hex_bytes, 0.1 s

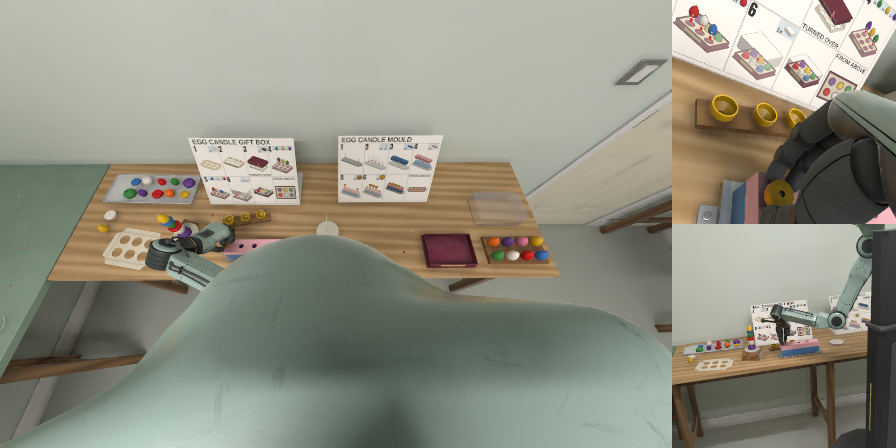R -430 809 312, 0 100 0, 42 0 91, 22, tips 19 34 149, 31 75 150, 8 76 150, -14 52 67. Base. Camera 1714, 0 90 44, 100 0 0

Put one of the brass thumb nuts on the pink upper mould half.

8008008008007FA60FC588027E28008038228008008358008007F980D800800800
